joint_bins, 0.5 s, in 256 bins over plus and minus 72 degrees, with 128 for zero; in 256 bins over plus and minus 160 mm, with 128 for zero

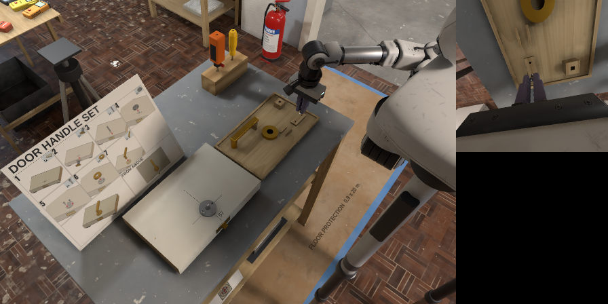R joints 81 92 -81 138 -82 94 -41, 555 -65 66, 0 0 -100, 99 16 0, 8. Torso joints 606. Base. Camera 92 652 926, 45 -38 -81, -64 -77 0

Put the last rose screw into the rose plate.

93 135 131 134 135 124 169 0 130 128 128 128
